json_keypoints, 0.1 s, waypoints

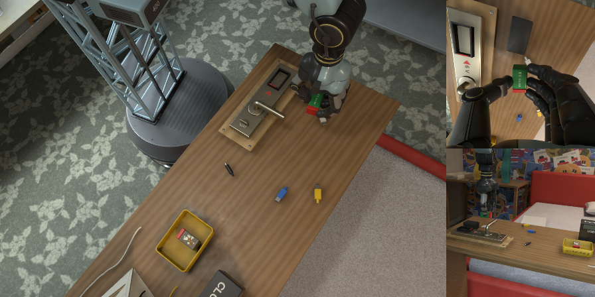R 693 -136 886, 1 0 -100, 100 -2 1, 24, tips 0 -26 175, 30 20 178, 0 21 178, -30 21 178. Camera 742 -608 1626, -27 31 -91, 90 42 -13
{"arm": {"points": [691.6, -135.5, 1006.4, 670.6, -135.2, 886.2, 714.6, -136.1, 886.6], "thumb": [0.0, -26.3, 175.5], "index": [30.3, 20.4, 178.2], "middle": [0.0, 21.1, 177.9], "ring": [-30.3, 20.7, 178.5]}}

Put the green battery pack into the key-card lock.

{"arm": {"points": [621.8, -95.4, 1014.3, 606.6, -94.2, 894.4, 636.3, -96.6, 894.3], "thumb": [0.0, -3.2, 166.0], "index": [30.3, 7.2, 173.4], "middle": [0.0, 10.1, 173.8], "ring": [-30.3, 7.2, 173.6]}}
